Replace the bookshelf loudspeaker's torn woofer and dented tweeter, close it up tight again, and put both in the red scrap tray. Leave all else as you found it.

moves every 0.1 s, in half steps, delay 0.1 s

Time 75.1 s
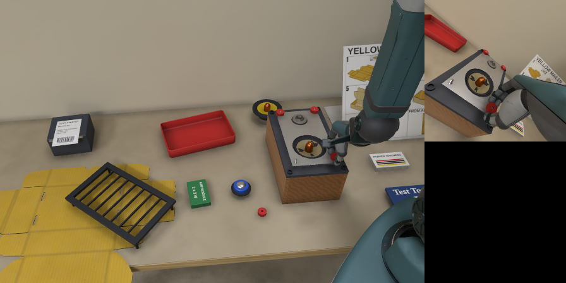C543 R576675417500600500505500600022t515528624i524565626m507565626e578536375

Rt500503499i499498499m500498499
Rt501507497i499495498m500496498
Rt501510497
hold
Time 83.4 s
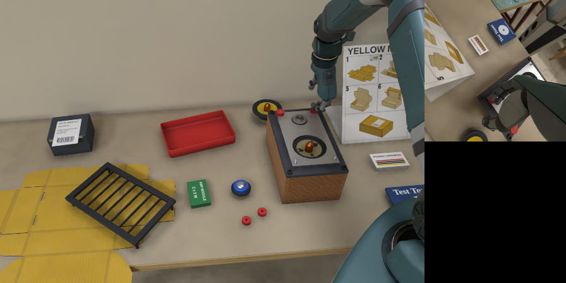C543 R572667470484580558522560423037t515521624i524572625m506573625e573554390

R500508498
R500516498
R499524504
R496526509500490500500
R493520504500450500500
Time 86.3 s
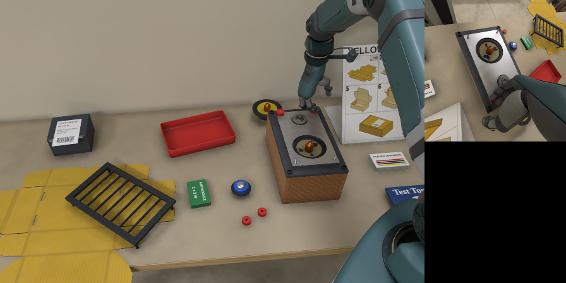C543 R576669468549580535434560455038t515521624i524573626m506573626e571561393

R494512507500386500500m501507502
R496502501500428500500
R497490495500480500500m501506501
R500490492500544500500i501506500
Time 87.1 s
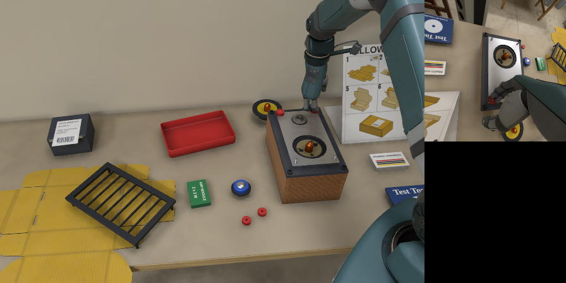C543 R575667468542580543444560443042t515521624i524579626m507577626e571558392

R503500495500620500500i500497500
R501500496500620500500
R499502496500620500500
R499500496500622500500
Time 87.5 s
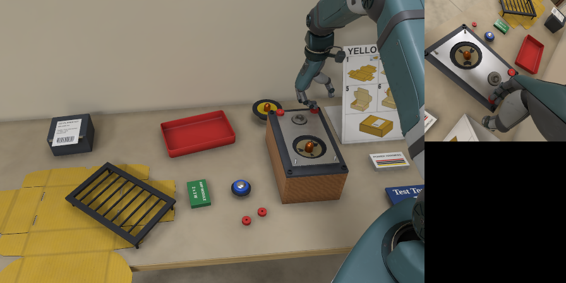C543 R576667465560580495420560507037t515521624i524573626m507573626e572563394

R499500496500622500500
R497500497500622500500
R497502497500620500500
R496500499502620500500
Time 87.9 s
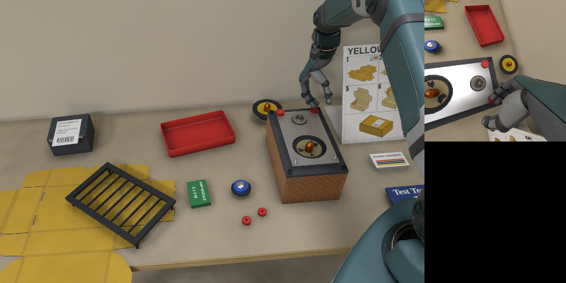C543 R575667463533580449456561566037t515521624i524572626m507573626e574565395

R496500499502620500500
R496500501500620500500
R496500501500612500500
R496500501500570500500
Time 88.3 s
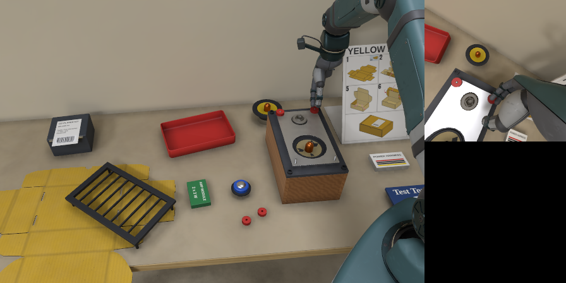C543 R572667462482580443524560576037t515521624i524572626m507573626e577562394

R498500500500528500500
hold
hold
R500500502500548500500
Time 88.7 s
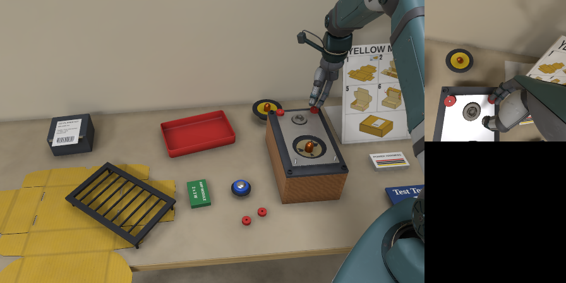C543 R571667463464580451547560564037t515521624i524572626m507573626e577560393

R497500503500598500500
R500498502500618500500
R500500502500620500500
R499500504500622500500
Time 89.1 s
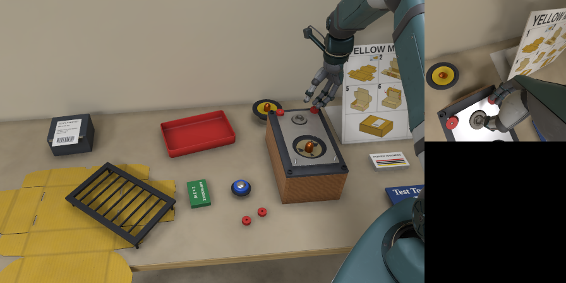C543 R570667464444580478574560529037t515521624i524572626m507573626e577557391

R499500504500620500500
R501500504500620500500
R501502504500620500500
R503504503500622500500
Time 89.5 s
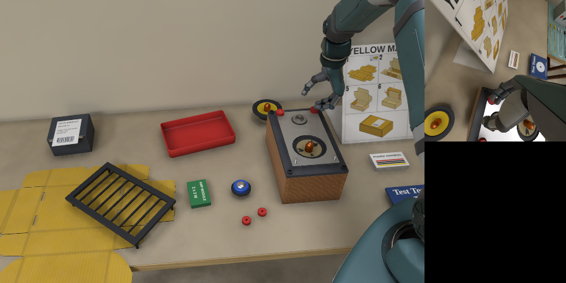C543 R570667467445580524573560468037t515521624i524572626m507573626e576554390

R503506503500614500500
R500514506500570500500
R498520508500518500500
R497516505500456500500
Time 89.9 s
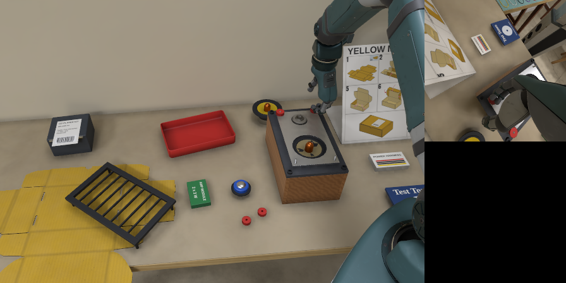C543 R572669469482580558524560424037t515521624i524572626m507573626e573555390

R493512502500406500500
R492510500500382500500m500503501
R492510498500376500500i500504501m500504501
R493508494500376500500m500505501
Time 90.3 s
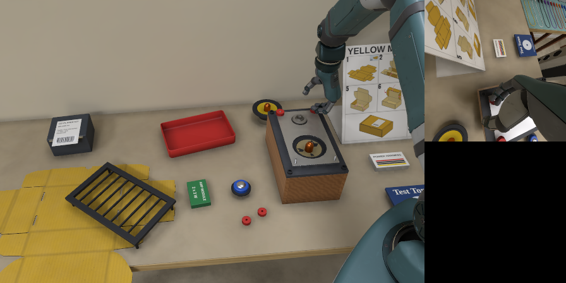C543 R570670468455580540560560447034t515521624i524570625m506569625e575556391

R494508492502376500500i500505501
R496510491502376500500m500506501
R499510489500378500500i501506501
R500510490500378500500
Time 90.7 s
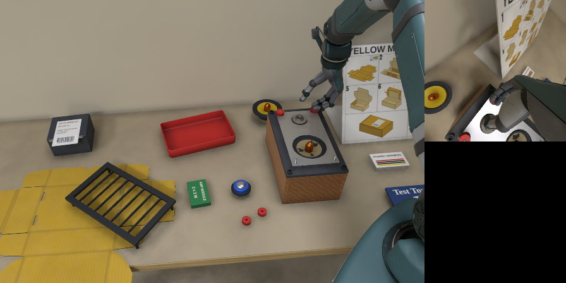C543 R569670465441580490579560514034t515521624i523570625m506570624e577558392

R503510488500376500500i501507501m500507502
R505510489498376500500
R506510491498376500500
R510510494498376500500i501507501m500507502
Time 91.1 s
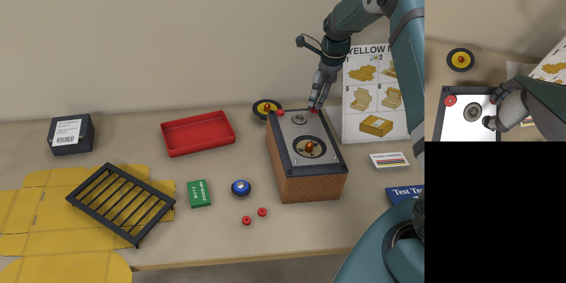C543 R570669462471580448539560570035t515521624i524571625m506571625e577562394

R510510494498378500500i501508501m500508502
R511510497498378500500
R513510499498376500500m500508502
R512512503498376500500i500508501
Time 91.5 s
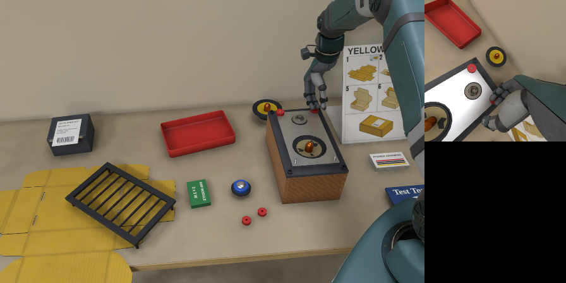C543 R574669462522580445470559575036t515521624i524571625m506571625e575564395

R509512504496376499500
R509512506496378499500
R508512508498378500500
R506512510498378500500i500508502m501508502
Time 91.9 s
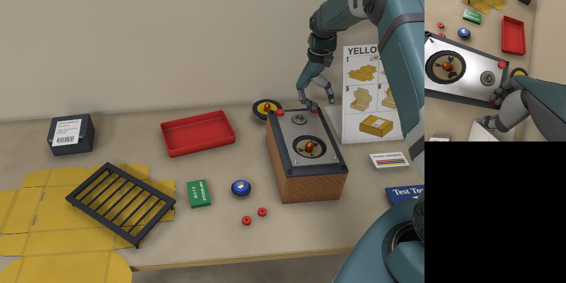C543 R577669464558580483423560523036t515521624i524572625m506572625e573564395

R503512511498376500500
R500512510498376500500
R498514510498378500500
R496514507498378500500i501508501
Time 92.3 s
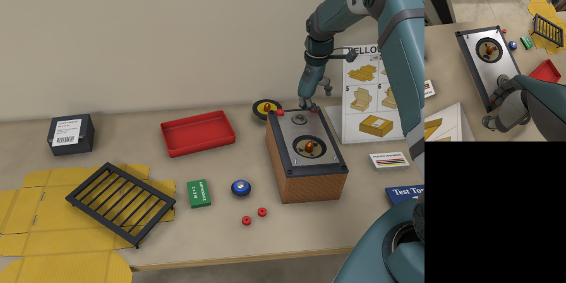C543 R576669468550580535434560455037t515521624i524572626m506573625e571560393

R496512507498384500500
R498500501500426500500m501506502
R499490496500480500500
R500490492500542500500i501507500
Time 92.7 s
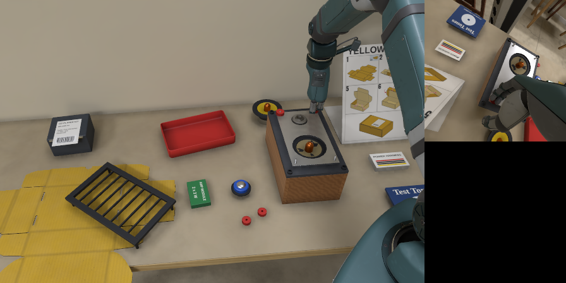C543 R574669470513580559482560422038t515521624i524573626m507574626e572557391

R501494494500592500500i500503500m500499500
R502498499500616500500i500496499m499495498
R504500499500620500500i499493499m499494498
R503500497500622500500
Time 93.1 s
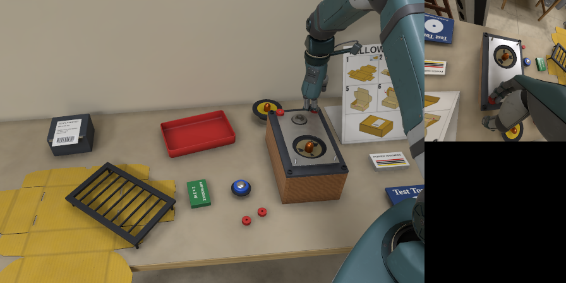C543 R575667468537580548451560437043t515521624i524580626m507577627e571558392

R501500494500620500500
R501500496500620500500
R501500496500612500500i500499500
R500500498500572500500
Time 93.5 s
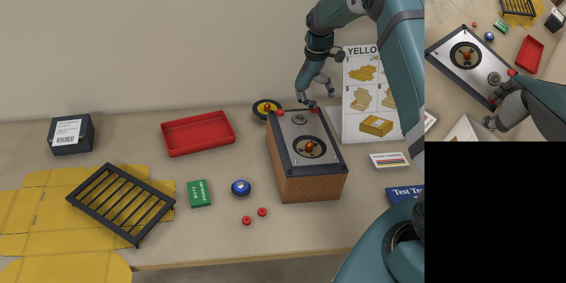C543 R576667465560580494420560507037t515521624i524573625m506572625e572563394

R499500498500526500500
hold
hold
R500500498500550500500
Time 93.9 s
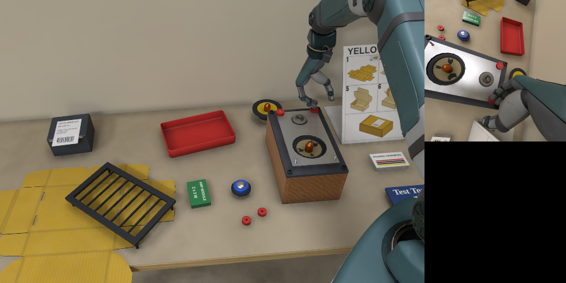C543 R576667464555580476427560532037t515521624i524572625m506572625e573564394

R499500498500600500500
R499502498500618500500
R497500497500620500500
R496500499500620500500
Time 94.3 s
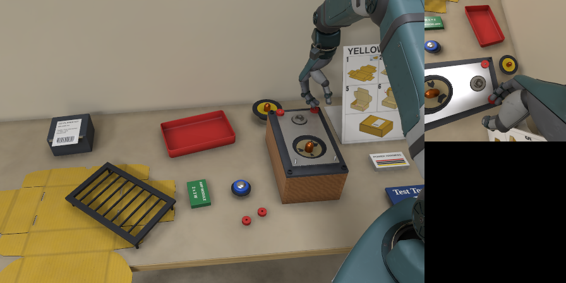C543 R575667463533580449456561566037t515521624i524572625m506572625e574565395

R496500499502620500500
R496500501502620500500
R496500501500622500500
R496500501500620500500
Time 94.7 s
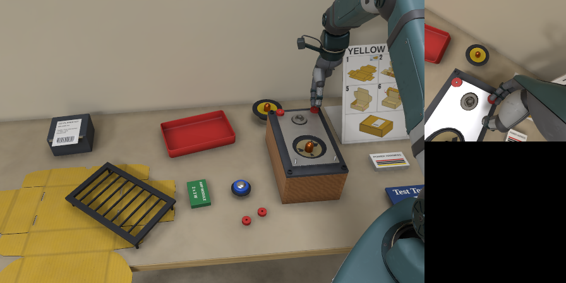C543 R572667463482580443524560576037t515521624i524572625m506572625e577562394

R495500503500620500500
R497498503500620500500
R499500504500620500500
R501500504500620500500
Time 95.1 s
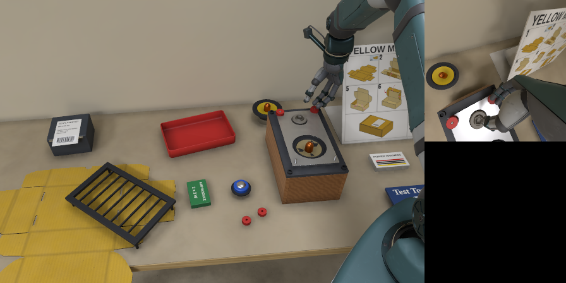C543 R570667464444580478574560529037t515521624i524572625m506572625e577557391

R501500504500620500500
R501500504500620500500
R501500504500622500500
R501504502500622500500
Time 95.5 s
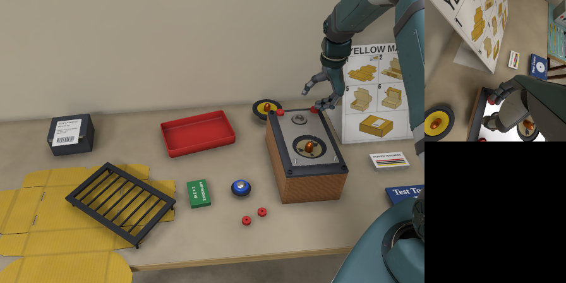C543 R570667467448580530569560460037t515521624i524572625m506572625e576554389

R503508503500614500500
R500516506500570500500
R498520508500518500500
R497514505500456500500
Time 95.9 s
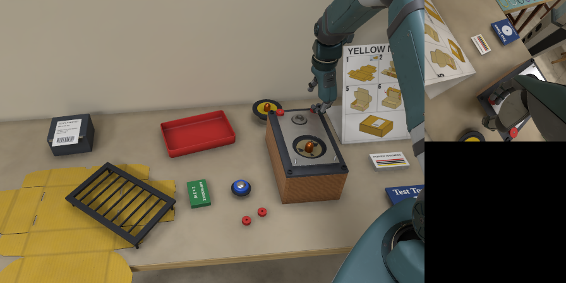C543 R572668469481580557526561425037t515521624i524572625m506572625e573555390

R493510502500406500500
R492508498500382500500i501504501m501503501
R493508496500376500500m501504502
R493508494500376500500i501505501m501505502
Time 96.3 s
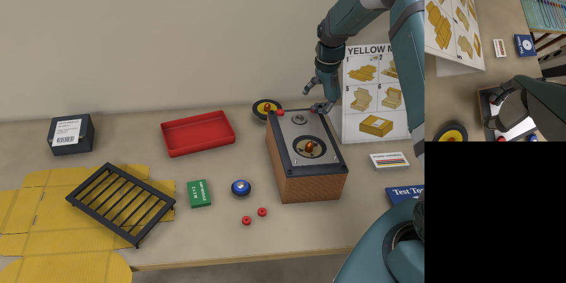C543 R570670469460580545553560440034t515521624i523569625m506569624e575556391

R496508493500378500500i500506501
R498510491500376500500i500506501m500506502
R499510489502376500500
R500510490500376500500i500507501m500507502
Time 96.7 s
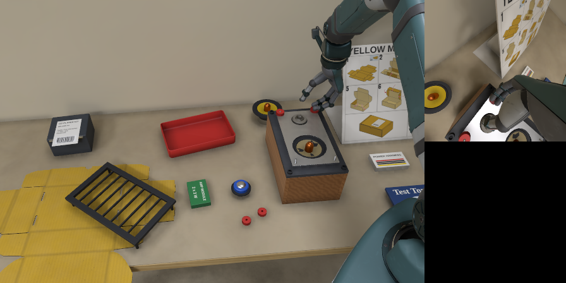C543 R569669466440580496580560504034t515521624i524570625m506570625e577558392

R502510490500376500500m501508502
R506510491500378500500i501507501
R508510492498378500500i501508501
R510510494498376500500m501509501
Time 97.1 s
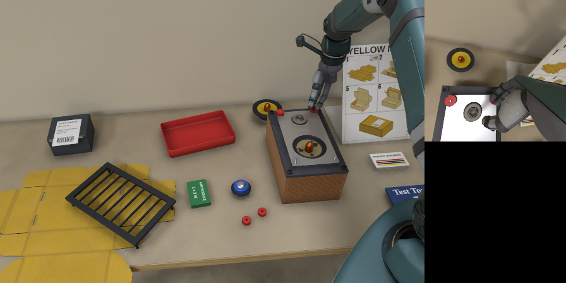C543 R570669462465580452546560565034t515521624i523570625m506570625e577561393

R509510496498376500500m501509502
R511510499498376500500i500508502
R510510500498378500500i500509502m500509502
R510512502498378500500
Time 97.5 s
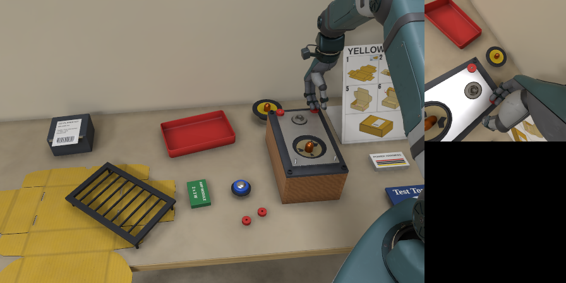C543 R574669462523580445470559574035t515521624i524571625m507571625e575564395

R509512504498376500500
R509512506498376500500
R506512508496376499500i501509501m500508502
R504512509496378499500i501509501
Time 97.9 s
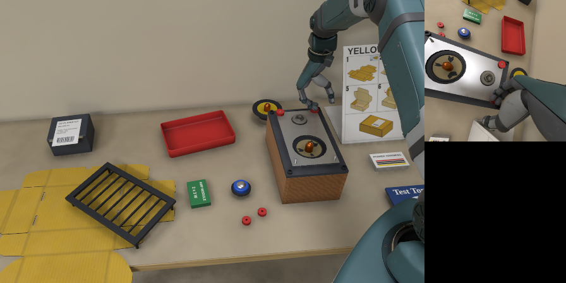C543 R577669464558580484423560523036t515521624i523571626m506573625e573563394

R502514509498378500500
R500514508498378500500i501509500
R498514508498378500500
R496514507498376500500i501509501
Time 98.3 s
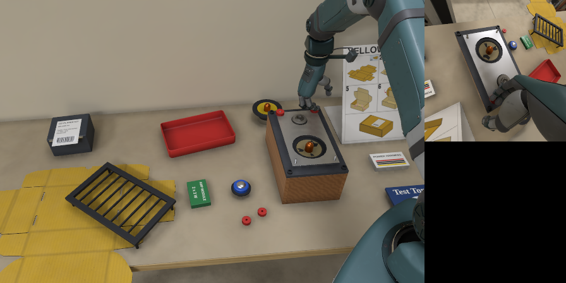C543 R576669468550580535434561455036t515521624i523572625m506572625e571560393

R495510505498384500500
R496500499498426500500m501508502
R498488493500472500500i502509501m501508502
R498488491500494500500
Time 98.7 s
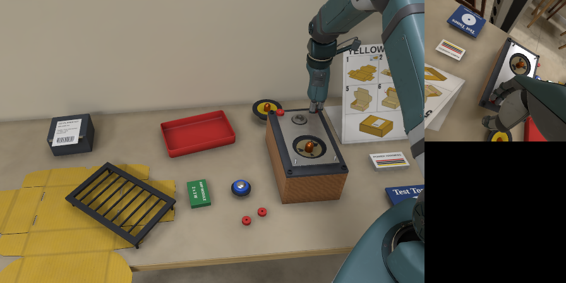C543 R574668470513580559483560422038t515521624i523573626m506574626e572557391

R499494496i501504500m500501500
Ri499495500m500494499
Ri499492499m500493498
R500500500500504500500
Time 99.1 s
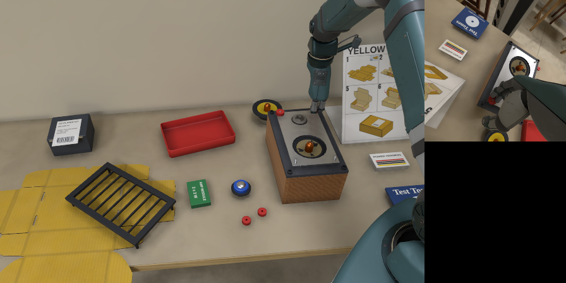C543 R573667469512580559484560422043t515521624i525580626m507578627e572555390

R500498498500544500500
R502500499500590500500
R502500499500616500500i500499500
R503502497500620500500
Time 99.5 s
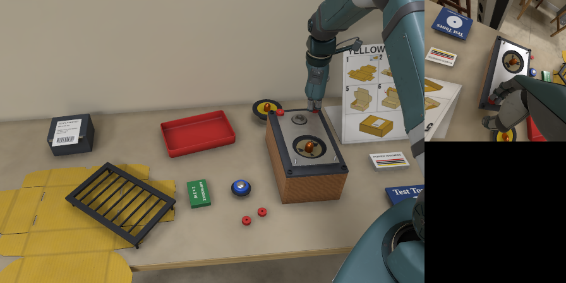C543 R574667469530580552460560431037t515521624i524573625m507573625e571556391

R503500497500622500500
R503500495500622500500
R501500496500620500500
R499502496500620500500
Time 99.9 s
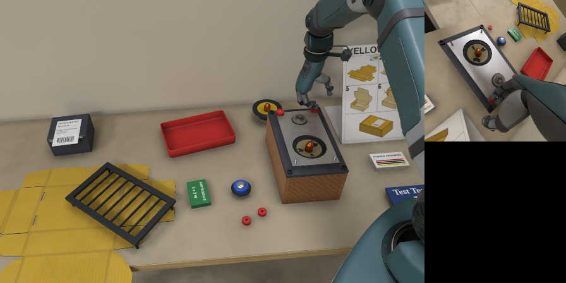C543 R576667466559580509421560488037t515521624i524572625m507573625e571561393

R499502496500620500500
R499500496500620500500
R499500498500622500500
R497500497500620500500
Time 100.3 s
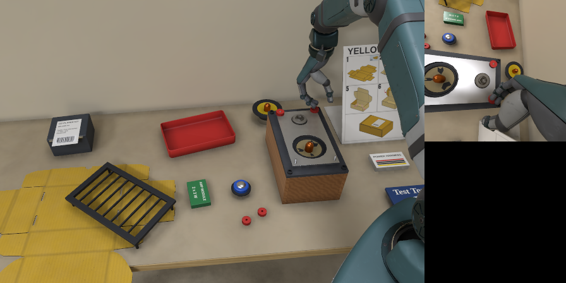C543 R575667463544580459441560554037t515521624i524572625m507573625e574564395

R494500499500620500500
R494500499502622500500
R496500499502622500500
R496498501500620500500
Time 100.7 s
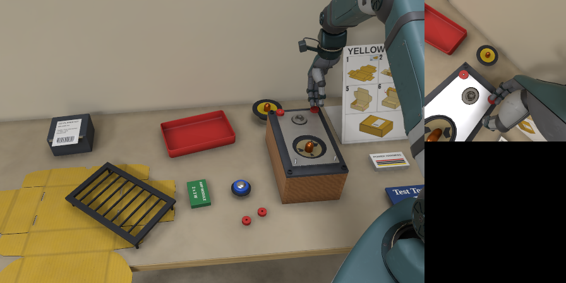C543 R573667462503580440496561580037t515521624i524572625m507573625e576563394

R497500503500620500500
R497500503500620500500
R497500503500620500500
R497500503500620500500
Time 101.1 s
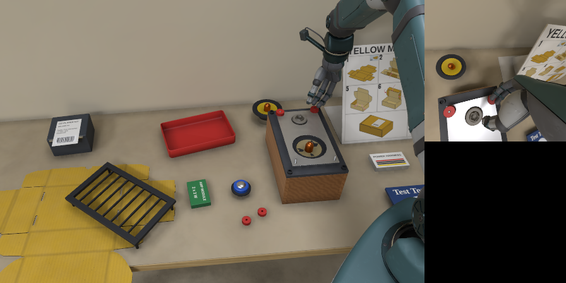C543 R570667464451580465565560546037t515521624i524572625m507573625e578558392

R499500504500622500500
R501500504500620500500
R501498504500620500500
R501500504500622500500
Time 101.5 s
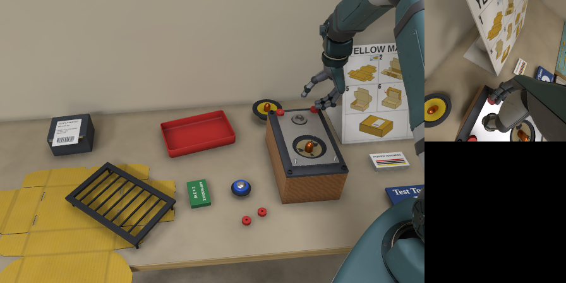C543 R570667467442580517577560478037t515521624i524572625m507573625e576554390

R503504503500622500500
R503508503500614500500
R500514506500574500500
R498520508500524500500
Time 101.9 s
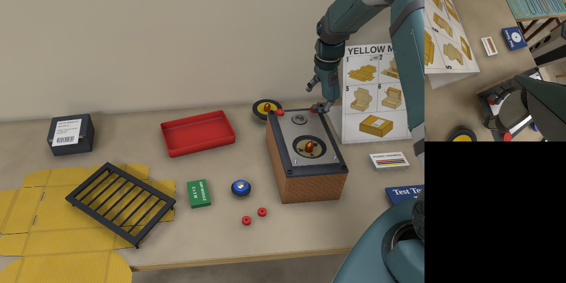C543 R571668469476580555532560427037t515521624i524572625m507573625e574554389

R497516505500462500500
R493510502500410500500
R492508498500384500500i500503501m500503502
R493508496500378500500i500504501m500504502
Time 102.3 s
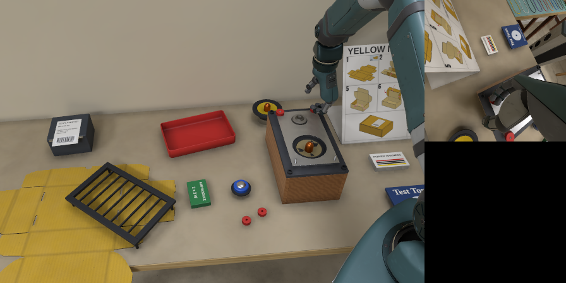C543 R570669469466580550545560434034t515521624i524569625m506569624e574556391

R493508494500378500500i500505501m500505502
R496508493500380500500m500506502
R499508489500378500500i500506501m500506502
R499508489500378500500m500507502
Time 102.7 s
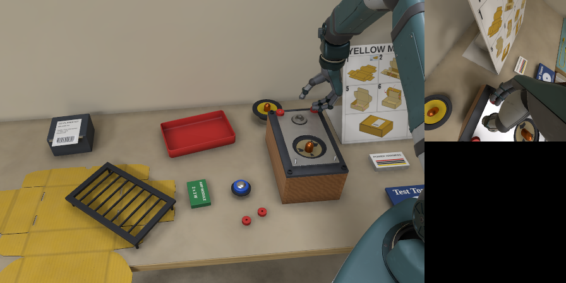C543 R568669466440580505579560492034t515521624i524570625m506569625e576557391

R503508488500378500500i500507502
R505510489500378500500m500508502
R507510489500378500500i501507502
R508510492500378500500i501508501m501509502
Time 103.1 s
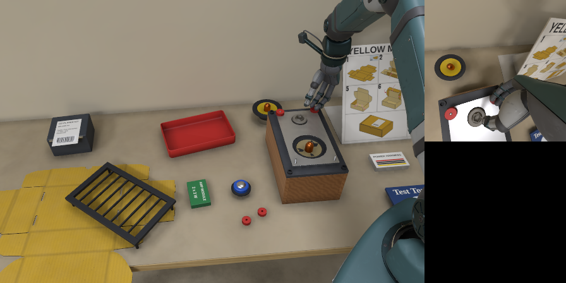C543 R569669463453580462562560551034t515521624i523570625m506570625e577560393

R510510494498378500500i501509501
R509510496498380500500
R511510499498378500500i501509501m501509502
R510512500498378500500i501510501
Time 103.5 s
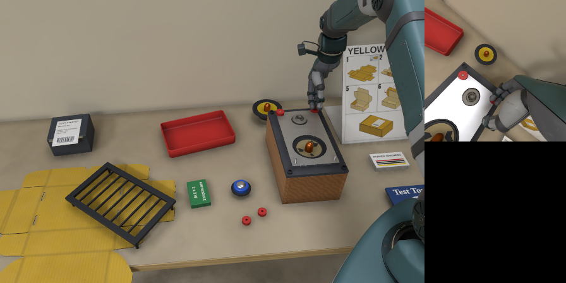C543 R572669461500580440501560580035t515521624i524570625m506571625e576563394

R510512502498378500500m500509502
R509510504498384500500m500510502
R503500505496422499500i501510501
R497490505i501510501
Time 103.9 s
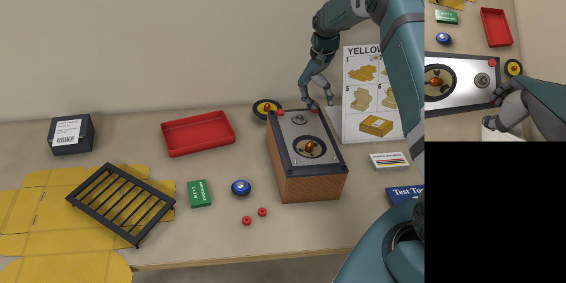C543 R576669463550580467434560546036t515521624i524571625m506572625e574564395

R497490505498492500500
Ri500504500m500503500
Ri500501499m500500499
Ri499497499m500494499
